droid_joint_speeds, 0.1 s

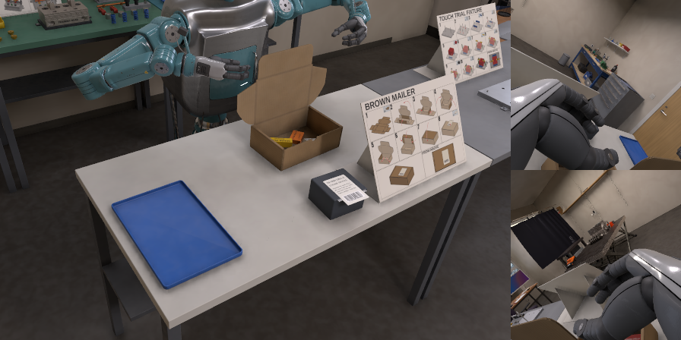R joints 24 71 5 132 105 -35 68, 452 -183 307, 0 98 -18, 100 0 0, 34, tips 15 22 125, 21 71 126, 4 71 126. L joints 52 97 -34 127 162 -23 19, 451 222 322, 0 -98 -17, -100 0 0, 34, tips 15 -22 125, 21 -71 126, 4 -71 125. Torso joints 219. Base. Camera 1505 -939 905, -63 50 -60, 59 81 6

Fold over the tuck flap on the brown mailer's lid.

[0.40, -0.10, -0.83, 0.41, -1.09, 0.64, 0.47, 0.69, 0.000, 0.019, 0.000, 0.000, -0.024, 0.000, 0.000, -0.026, 0.000, -0.50, -0.31, 0.37, 0.53, -0.90, 0.82, 0.48, 0.67, 0.000, 0.000, 0.000, 0.000, 0.000, 0.000, 0.000, 0.010, 0.000, 0.000, 0.000, 0.000, 0.00]
